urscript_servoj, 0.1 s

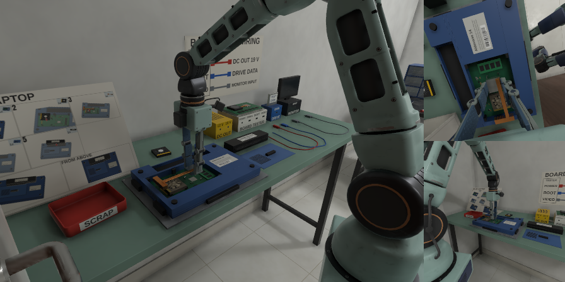R joints 22 22 11 104 -5 55 -79, 486 -108 66, 0 -1 -100, -94 34 0, 35. Torso joints 231. Base. Camera 122 442 440, 44 -80 -42, -87 -49 3
servoj([0.3833, 0.3812, 0.1886, 1.8157, -0.0926, 0.9542, -1.3761])
rq_move(191)
set_torso([0.231])
set_base([0.000, 0.000, 0.0000])

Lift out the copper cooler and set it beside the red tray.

servoj([0.3442, 0.3633, 0.2004, 1.8123, -0.0918, 0.9747, -1.3276])
rq_move(255)
